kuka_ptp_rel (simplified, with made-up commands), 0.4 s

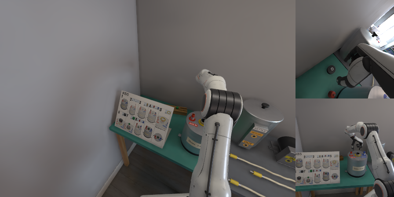R joints 20 41 68 -63 84 71, 673 -360 174, -2 1 -100, -22 -98 -1, 48, tips 21 19 176, 21 114 178, 9 62 106, -14 57 94, -30 55 85. Torso joints 467. Base. Camera 29 152 787, 79 -3 -61, -4 -100 0

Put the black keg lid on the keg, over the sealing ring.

PTP_REL {A1 2.11, A2 4.27, A3 3.65, A4 1.29, A5 -13.58, A6 3.93}
GRIP(48.3)
